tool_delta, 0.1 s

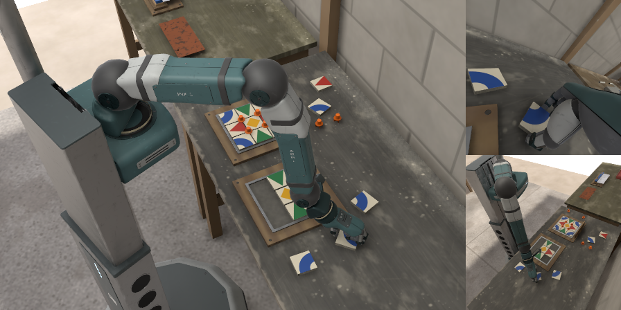R 216 1325 849, 6 99 13, 91 0 -41, 35, tips 15 12 124, 15 80 126, 6 44 74. Base. Camera 1340, -6 75 66, 100 7 0

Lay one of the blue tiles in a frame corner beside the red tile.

R500499502500498497484t501512499i501490499m500500497
